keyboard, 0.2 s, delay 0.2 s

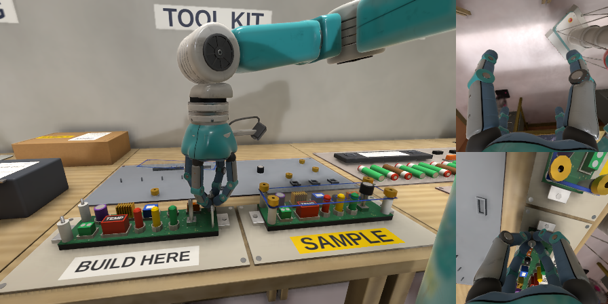R -29 167 285, 0 100 0, -39 0 -92, 10, tips 0 -11 123, 11 0 123, 0 12 122, -12 0 122. L -446 -91 -215, 0 100 0, 70 0 72, 126, tips 0 73 123, 73 0 123, 0 -73 123, -73 0 123. Base. Head -46 17. Camera 1057, 0 29 96, 100 0 0

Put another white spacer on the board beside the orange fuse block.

R> r1 z7 thumb 0 -2 1 index 2 0 1 middle 0 1 1
